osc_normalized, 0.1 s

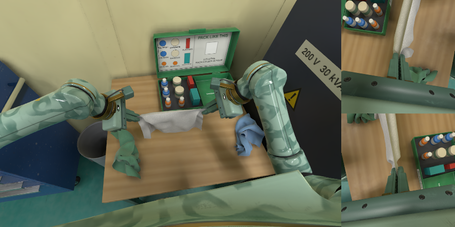R 393 -197 213, 26 45 -85, 96 -6 26, 2. L 413 48 211, 21 -48 -85, -96 5 -27, 2. Base. Head -11 56. Camera 111 -14 660, 55 -11 -83, -20 -98 0

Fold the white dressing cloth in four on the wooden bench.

[0.000, 0.000, 0.000, 0.000, 0.000, 0.000, 0.92, 0.000, 0.000, 0.000, 0.000, 0.000, 0.000, 1.00, 0.000, 0.000, 0.000, 0.000, 0.000]
